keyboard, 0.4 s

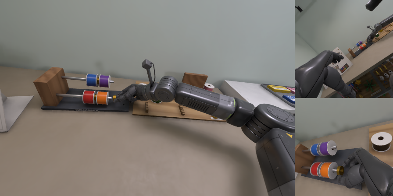R -87 326 424, -85 49 -20, -8 25 96, 15, tips 15 24 124, 15 65 125, 7 43 67, -10 41 59, -21 41 54. L -323 104 -181, 2 87 50, -3 50 -87, 96, tips 15 12 123, 21 -106 124, 4 -106 125, -13 -107 122, -28 -104 102. Base. Head -24 20. Camera 1171, 8 59 80, 99 -13 0

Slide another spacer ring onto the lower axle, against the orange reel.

R> a24 s3 x15
